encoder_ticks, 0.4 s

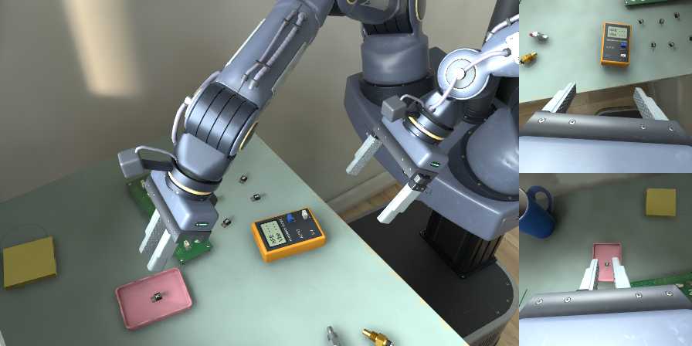R joints -34 71 -6 37 -31 58 41, 696 106 908, 52 0 -86, 0 -100 0, 22. L joints -25 0 -1 142 -64 27 65, 355 142 893, 52 -8 -85, -15 -99 0, 96. Torso joints 417. Camera 774 566 1511, -33 -62 -71, -88 47 -1
1656,2851,1982,2468,1690,2712,2515,22,1768,2047,2039,3661,1324,2354,2784,96,417

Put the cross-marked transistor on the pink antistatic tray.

1655,2851,1982,2463,1691,2718,2514,22,1768,2047,2039,3660,1324,2354,2784,96,417
